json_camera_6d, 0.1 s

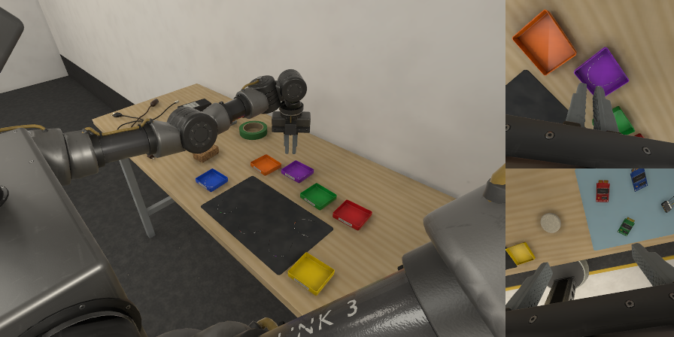R 350 113 406, 6 80 59, 66 41 -63, 110. L 119 -60 983, 6 80 60, 99 3 -14, 11. Camera 633, -6 -80 -59
{"right": {"position": [0.350, 0.113, 0.406], "rotation": [0.749, -0.426, 0.508, 0.661, 0.415, -0.626], "gripper": 0.110}, "left": {"position": [0.119, -0.060, 0.983], "rotation": [0.134, -0.597, 0.791, 0.989, 0.035, -0.142], "gripper": 0.011}}

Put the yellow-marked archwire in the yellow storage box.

{"right": {"position": [0.350, 0.113, 0.406], "rotation": [0.749, -0.426, 0.508, 0.661, 0.414, -0.626], "gripper": 0.110}, "left": {"position": [0.118, -0.060, 0.983], "rotation": [0.134, -0.596, 0.792, 0.989, 0.034, -0.142], "gripper": 0.011}}
